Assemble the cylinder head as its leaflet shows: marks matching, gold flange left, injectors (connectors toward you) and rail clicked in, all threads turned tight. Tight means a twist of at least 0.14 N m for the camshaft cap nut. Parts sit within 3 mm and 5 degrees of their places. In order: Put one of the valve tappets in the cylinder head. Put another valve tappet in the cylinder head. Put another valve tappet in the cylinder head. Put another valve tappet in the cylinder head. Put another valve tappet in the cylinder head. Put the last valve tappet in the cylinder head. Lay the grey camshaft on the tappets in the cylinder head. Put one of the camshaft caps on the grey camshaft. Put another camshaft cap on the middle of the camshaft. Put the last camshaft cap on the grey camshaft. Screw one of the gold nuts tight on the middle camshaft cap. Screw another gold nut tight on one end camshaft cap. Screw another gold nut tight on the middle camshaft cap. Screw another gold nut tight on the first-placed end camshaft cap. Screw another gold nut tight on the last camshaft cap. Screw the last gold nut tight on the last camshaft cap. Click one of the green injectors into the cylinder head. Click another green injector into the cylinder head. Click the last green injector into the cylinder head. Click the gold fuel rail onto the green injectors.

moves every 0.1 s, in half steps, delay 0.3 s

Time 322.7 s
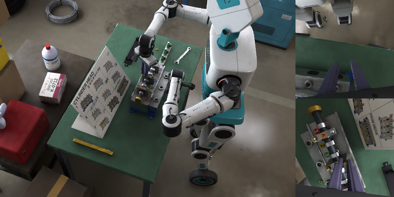C556 R511891549500600501447500585012e543829616 L550905507500600501495501400032e540829432

R500500500500610500500
R500500500500612500500
R500500500500612500500
R500500500500612500500
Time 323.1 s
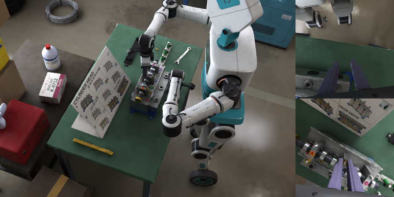C556 R511891549501600500516500599012e544829616 L550905507500600501495501400032e540829432

R501500498500612500500
R501500498500610500500
R501500498500610500500
R500500500500612500500
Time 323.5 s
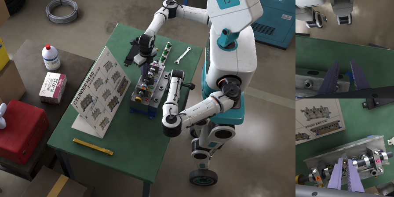C556 R511891549501600500585500553012e544830616 L550905507500600501495501400032e540829432

R500500500500612500500
R500500500500612500500
R500500500500612500500
R500500500500610500500
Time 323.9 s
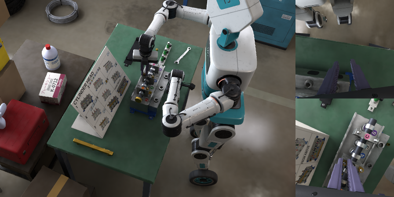C556 R511891549500600500593500463012e544831616 L550905507500600501495501400032e540829432

R500500500500610500500
R500500500500612500500
R500500500500612500500
R500500500500612500500
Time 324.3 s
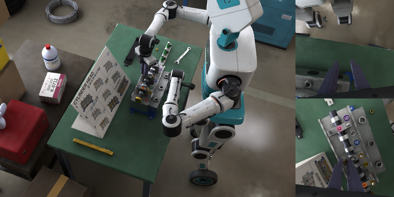C556 R511891549500600499544500410012e544832616 L550905507500600501495501400032e540829432

R500500500500612500500
R500500500500604500500
R500500500500564500500
R500500500500524500500
